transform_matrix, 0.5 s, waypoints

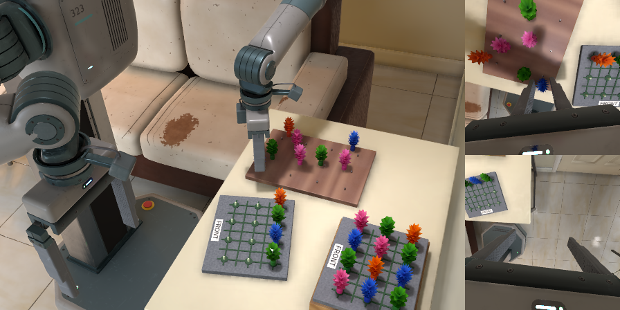R 488 -457 272, 0 0 -100, 0 -100 0, 128. L 488 41 43, 0 0 -100, 49 -87 0, 37. Base. Camera 923 -758 867, -40 63 -66, 87 48 -7
right matrix: 1.000 0.000 -0.002 0.488 0.000 -1.000 0.001 -0.457 -0.002 -0.001 -1.000 0.272; gripper: 0.128
left matrix: 0.869 0.495 0.000 0.488 0.495 -0.869 -0.001 0.041 0.000 0.001 -1.000 0.043; gripper: 0.037
base: 0.000 0.000 0.000

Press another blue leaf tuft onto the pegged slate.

right matrix: 1.000 0.000 -0.004 0.489 0.000 -1.000 0.001 -0.457 -0.004 -0.001 -1.000 0.272
left matrix: 0.869 0.495 0.000 0.488 0.495 -0.869 -0.001 0.040 0.000 0.001 -1.000 0.070; gripper: 0.000
